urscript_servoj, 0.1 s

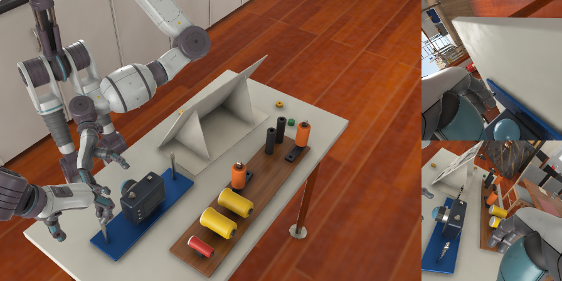R joints 68 42 -49 70 95 -83 -66, 764 -288 262, 0 0 -100, 10 99 0, 77, tips 22 9 153, 34 107 155, 9 106 155. L joints 54 23 -100 111 -30 -74 -7, 536 -104 91, 94 30 -19, -22 91 34, 74, tips 22 -11 153, 34 -105 155, 9 -105 155. Torso joints 557. Base. Camera 1388 -404 1080, -56 45 -70, 63 78 0
servoj([1.1830, 0.7288, -0.8471, 1.2294, 1.6637, -1.4489, -1.1443]) # right
rq_move(90) # right
set_thumb([0.022, 0.009, 0.153]) # right
set_index([0.034, 0.107, 0.155]) # right
set_middle([0.009, 0.106, 0.155]) # right
servoj([0.9449, 0.3960, -1.7531, 1.9288, -0.5285, -1.2952, -0.1215]) # left
rq_move(97) # left
set_thumb([0.022, -0.011, 0.153]) # left
set_index([0.034, -0.105, 0.155]) # left
set_middle([0.009, -0.105, 0.155]) # left
set_torso([0.557])
set_base([0.000, 0.000, 0.0000])

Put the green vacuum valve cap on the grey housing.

servoj([1.1839, 0.7290, -0.8468, 1.2299, 1.6635, -1.4491, -1.1438]) # right
set_middle([0.009, 0.107, 0.154]) # right
servoj([0.9908, 0.4137, -1.7240, 2.0008, -0.4380, -1.3176, -0.1513]) # left
rq_move(135) # left
set_thumb([0.022, -0.021, 0.153]) # left
set_index([0.034, -0.095, 0.155]) # left
set_middle([0.009, -0.094, 0.155]) # left
set_base([0.000, 0.000, -0.0001])
